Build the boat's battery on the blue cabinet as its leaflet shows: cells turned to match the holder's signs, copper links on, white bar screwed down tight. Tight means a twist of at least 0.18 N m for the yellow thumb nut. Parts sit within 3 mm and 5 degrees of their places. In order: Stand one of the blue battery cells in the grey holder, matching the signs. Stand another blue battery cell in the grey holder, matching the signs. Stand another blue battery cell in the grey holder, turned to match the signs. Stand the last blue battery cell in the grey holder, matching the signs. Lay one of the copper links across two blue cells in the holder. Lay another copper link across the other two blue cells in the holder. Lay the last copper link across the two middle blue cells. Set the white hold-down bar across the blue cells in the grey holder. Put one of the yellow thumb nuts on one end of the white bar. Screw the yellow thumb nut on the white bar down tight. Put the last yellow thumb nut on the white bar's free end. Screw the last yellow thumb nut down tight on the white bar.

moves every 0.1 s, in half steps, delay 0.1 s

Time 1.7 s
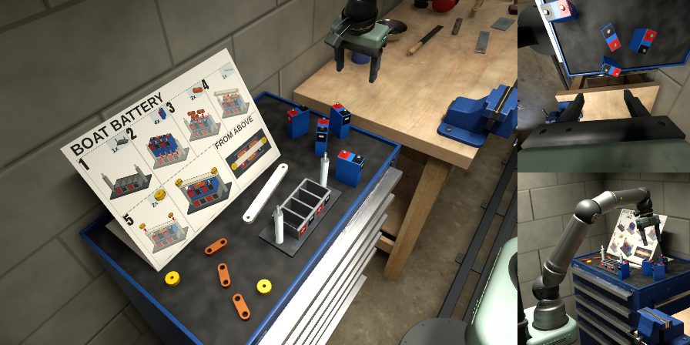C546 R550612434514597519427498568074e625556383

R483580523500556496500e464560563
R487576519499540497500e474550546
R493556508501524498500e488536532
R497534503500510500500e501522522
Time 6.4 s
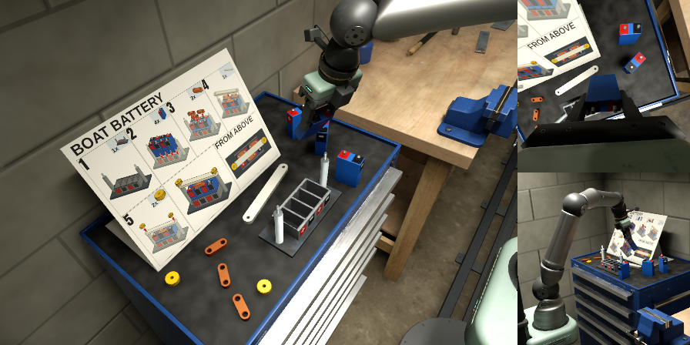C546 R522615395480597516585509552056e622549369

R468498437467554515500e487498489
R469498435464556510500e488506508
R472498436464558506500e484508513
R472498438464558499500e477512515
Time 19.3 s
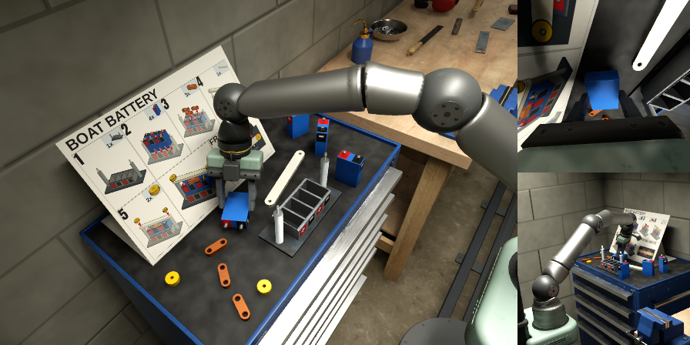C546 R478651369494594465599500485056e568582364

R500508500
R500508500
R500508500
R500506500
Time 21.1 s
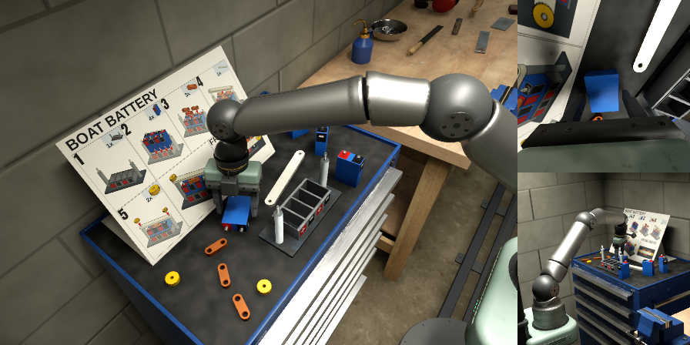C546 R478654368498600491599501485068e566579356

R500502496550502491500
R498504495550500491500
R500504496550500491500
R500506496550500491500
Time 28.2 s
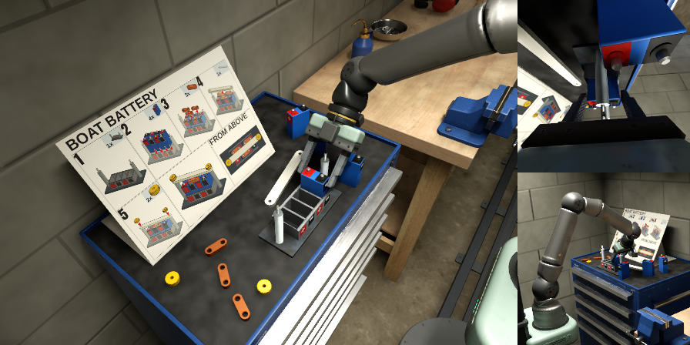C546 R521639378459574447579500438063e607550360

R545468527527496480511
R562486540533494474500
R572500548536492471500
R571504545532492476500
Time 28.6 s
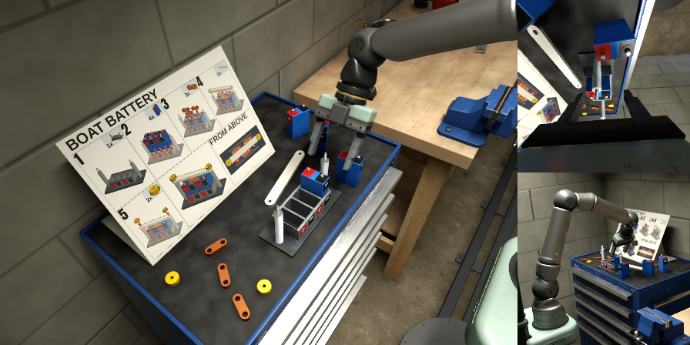C546 R531631384471587461581500441074e613546354

R559506537526492482500
R536506524515496488500
R515504512506498496500
R503502503503498499500
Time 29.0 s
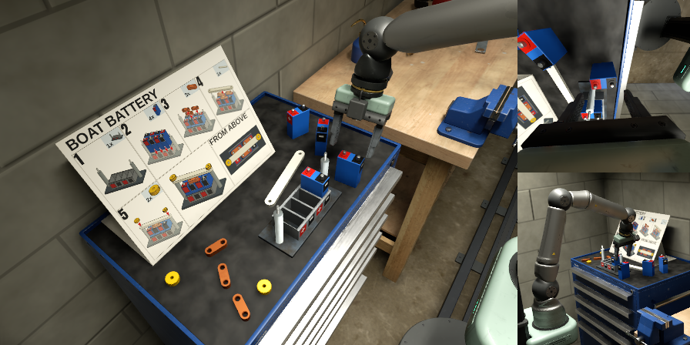C546 R543632392485596477583500445074e616544350

hold
hold
hold
R500502500
R500508500
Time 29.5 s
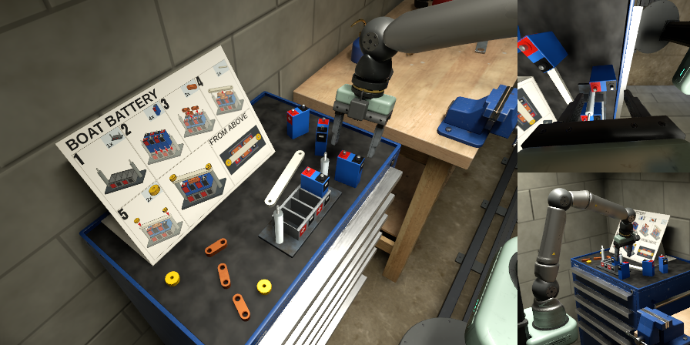C546 R543632393486597478584500445074e616544350

R503518499
R503528499
R500536500
R500540500
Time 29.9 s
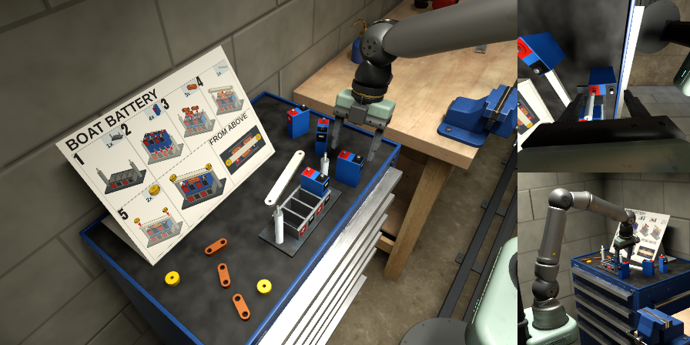C546 R544637392486597478584500445074e615545351

R500538500
R500532500
R499520502
R500510500
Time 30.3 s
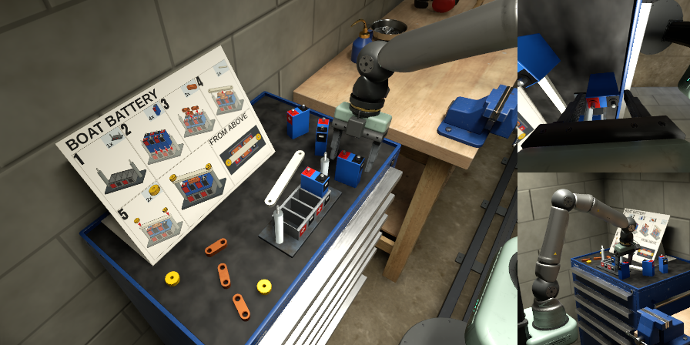C546 R544644392486597478584500445074e613546353

R500504500
hold
R500500500500500500460
R500500500500500500460
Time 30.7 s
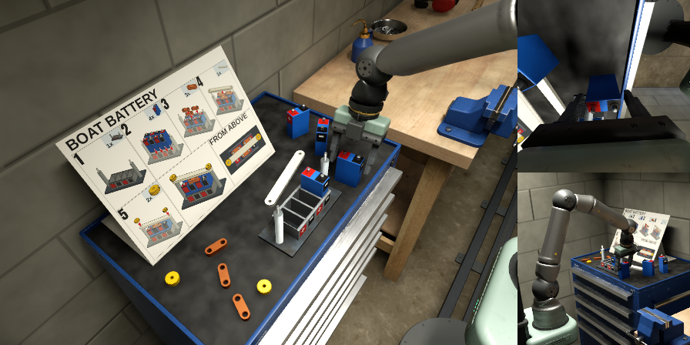C546 R543646393486597478584500445074e612546353

R500500500500500500460
R500500500500500500490
R500500500500500500490
R500500500500500500490
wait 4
R500490500
R501476498
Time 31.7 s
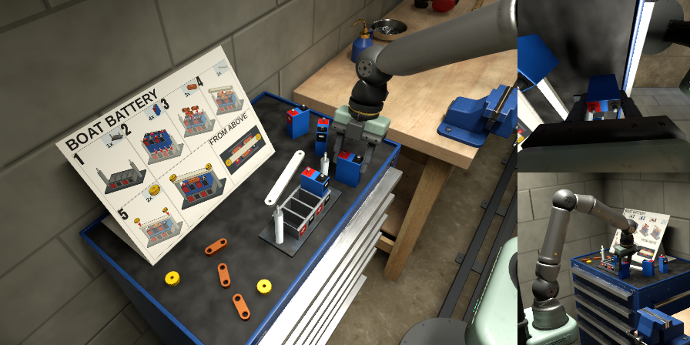C546 R543646393486597478584500445056e612546353

R500448494
R496420483
R483404453500502500500
R470404425500504500500
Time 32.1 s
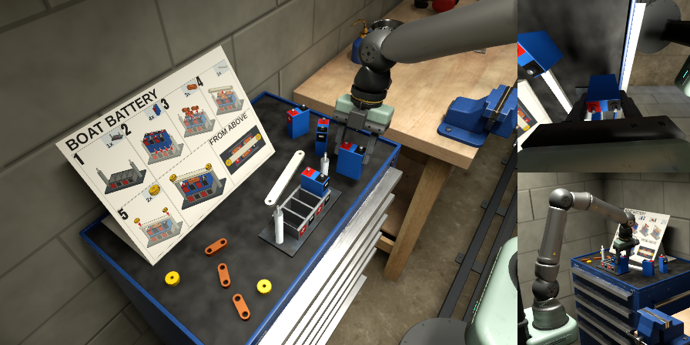C546 R543635391486597478584500445056e616544350

R454410412500506500500
R437426417500506500500
R420472434499506502500
R407522451499504502500
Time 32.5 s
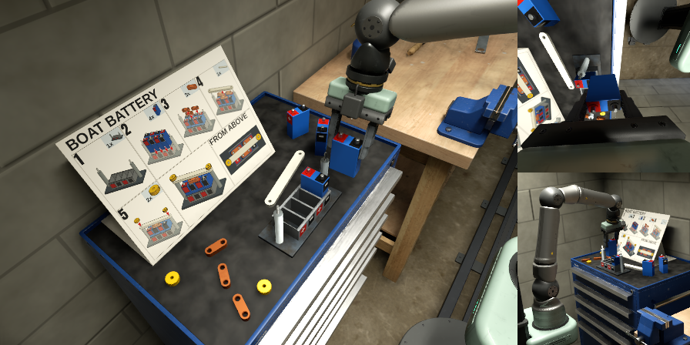C546 R531615371485597480581500442056e618543343

R407558470500504500500
R416570484500504500500
R449554494
R478530501499502502500
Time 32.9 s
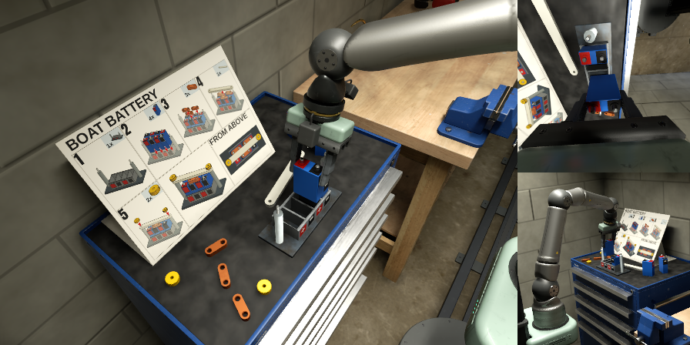C546 R514625365485597480579500439056e605547346

R496510500
R499504502
hold
hold
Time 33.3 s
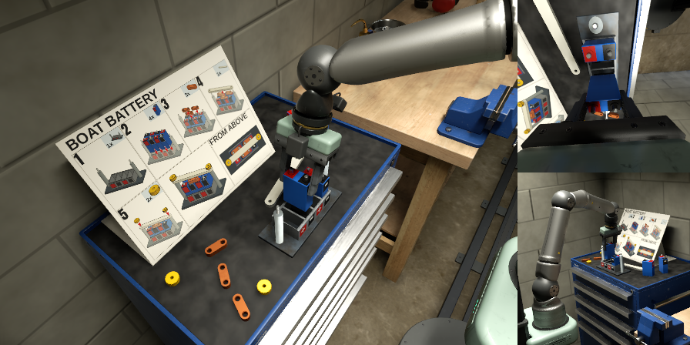C546 R511630365484597480579500438056e603549347

R501508503
R502518501
R502524501
R502526501
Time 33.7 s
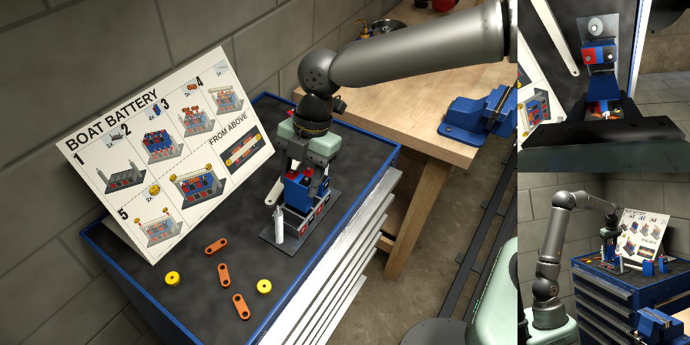C546 R511632365484597480579500438056e602549347

R501528503
R499528502
R500528500
R500526500
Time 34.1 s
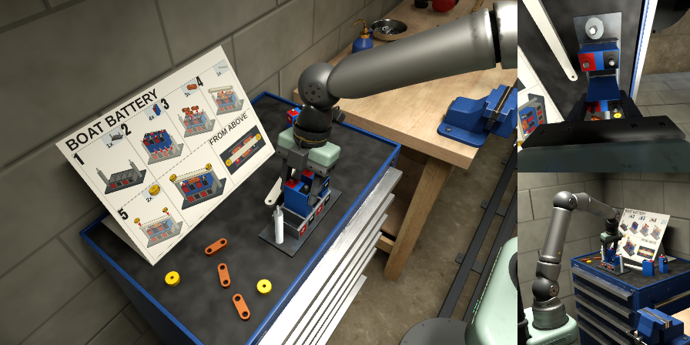C546 R511638365484596479579500439056e600550348

R500520500
R500514500
hold
hold
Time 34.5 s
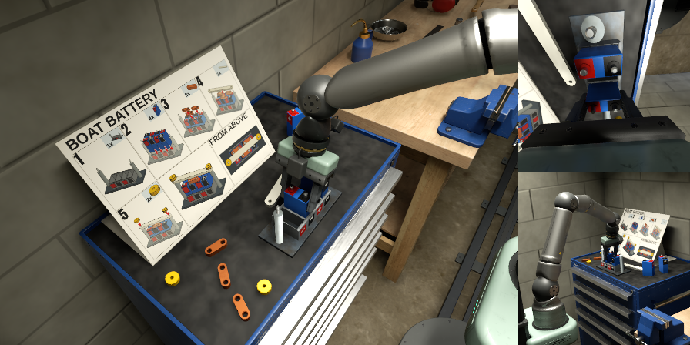C546 R511644365484597480579500439056e599551349

R502498501
hold
R500500500500500500510
R500500500500500500509
hold
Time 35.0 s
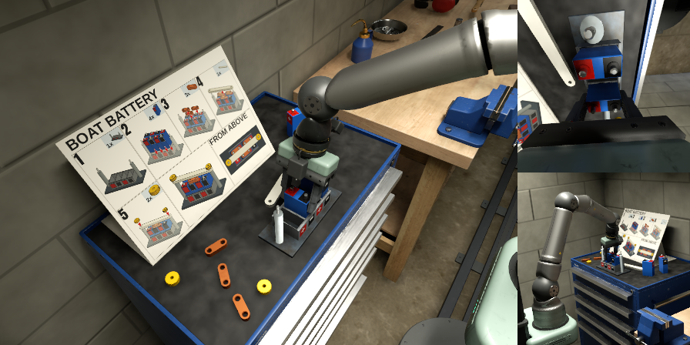C546 R511644365484597480579500439064e599551349

hold
hold
hold
R500490500
R500476500
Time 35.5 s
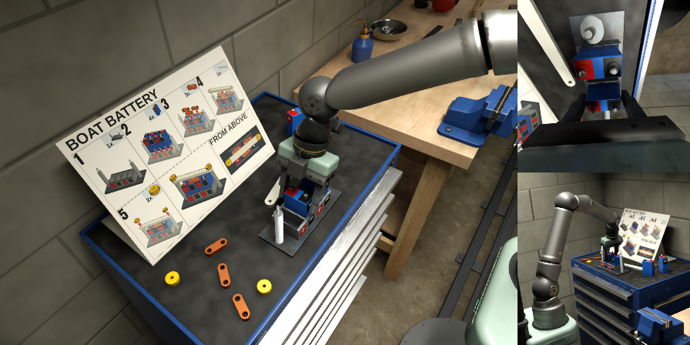C546 R511643365484597480579500439065e599551349

R500452504502498501500
R501432513503494503500
R504436542507484509500
R503452573515472516509
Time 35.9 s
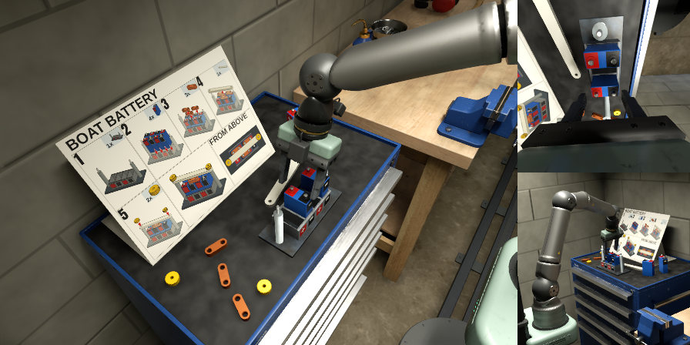C546 R511632367482597481581503442065e602549348

R504474599525462520500
R507492614532454518500
R509500621537448514500
R509502621541446509500
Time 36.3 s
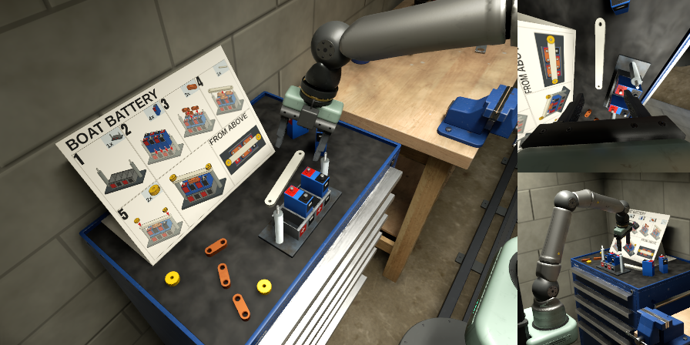C546 R512627390473596493593524472074e605548352

R510500621542446501500
R510500623543446493500
R512500622541448487500
R514502618539452482500
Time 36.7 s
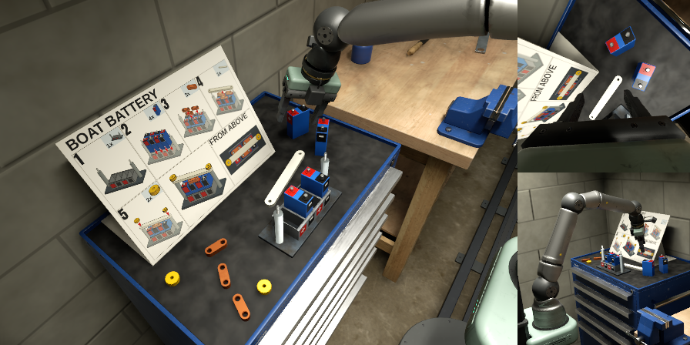C546 R514627417473596512595524521074e603551359

R513514607534460478500
R509524591525468477500
R506524558516480485500
R505520527507490492500
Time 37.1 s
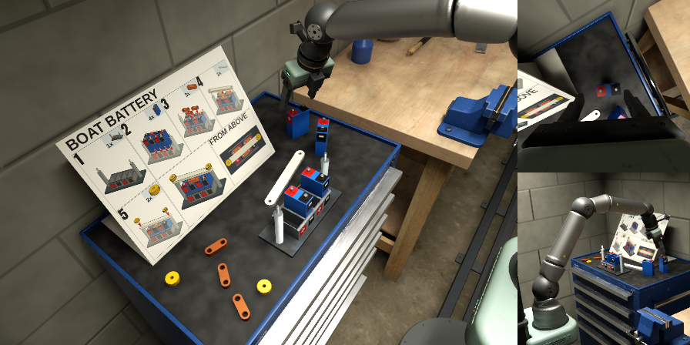C546 R516631439482595526586502550074e597557367

hold
R499504502
hold
hold
R501502498
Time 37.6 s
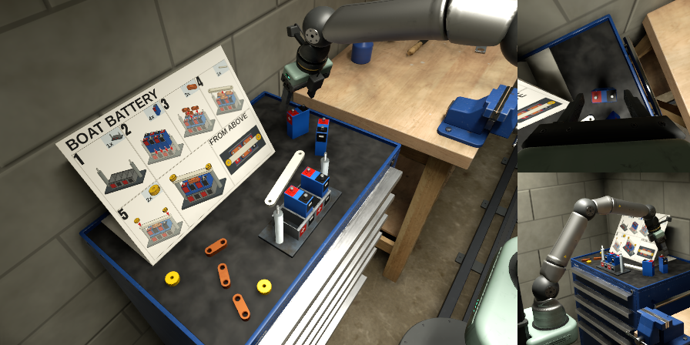C546 R517632441483595528585500553074e596559369

R501508498499502502500
R501518498
R500528500
R500536500
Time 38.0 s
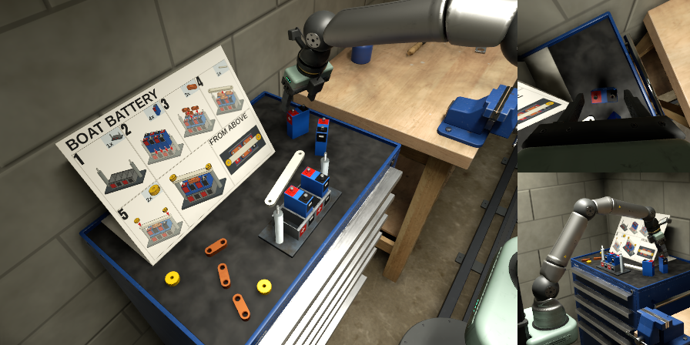C546 R517635441483595528586501552074e596559369

R500540500
R500536500
R500530500
R500520500
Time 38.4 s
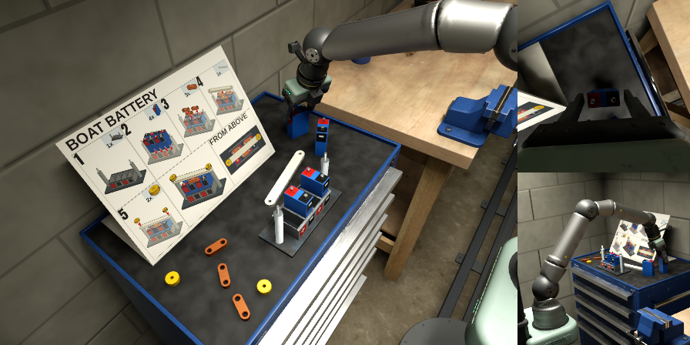C546 R517643441483595528585501552074e594560370

R500512500
hold
hold
R501500498502500501460
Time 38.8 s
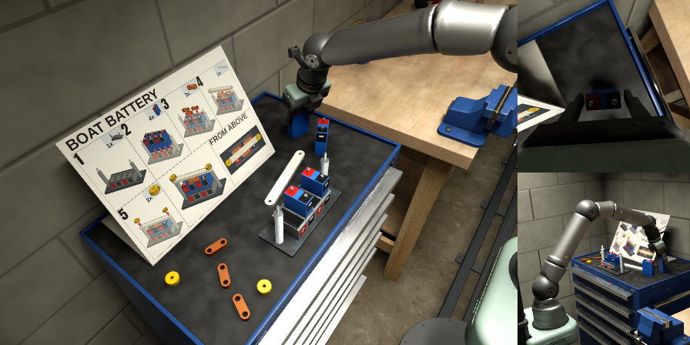C546 R517646441483595528585501552074e594561371

R501500498502500501460
R498500499500500500460
R499500502498500499490
R500500500500500500490
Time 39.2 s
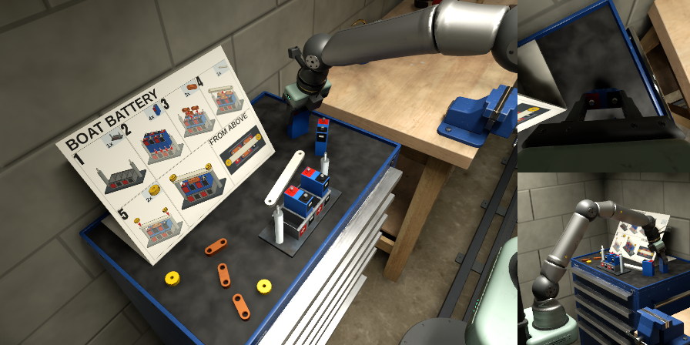C546 R517646441483594528585500552056e594561370

R500500500500500500490
hold
hold
R500490500
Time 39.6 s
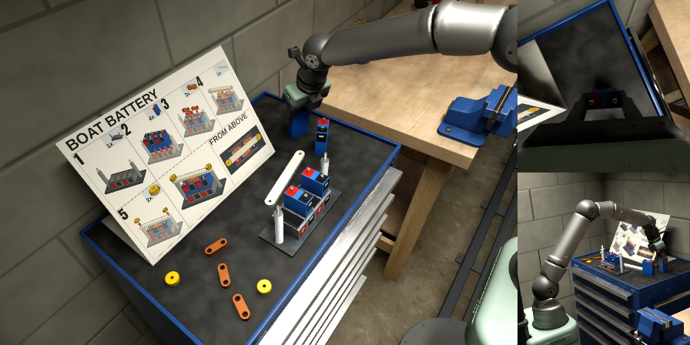C546 R517646441483594528585500552056e594561370

R501476498
R498446493500496500500
R496420482500488500500
R493404457502470501500
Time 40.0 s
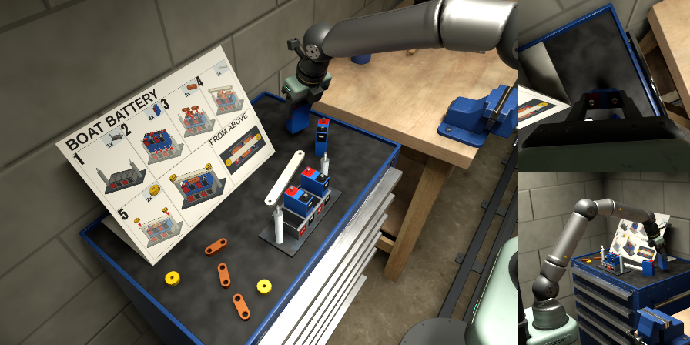C546 R517638440482595527584500554056e595560369

R489404432502454501500
R485420413500442500500
R482440404501436498500
R483466402501434498500
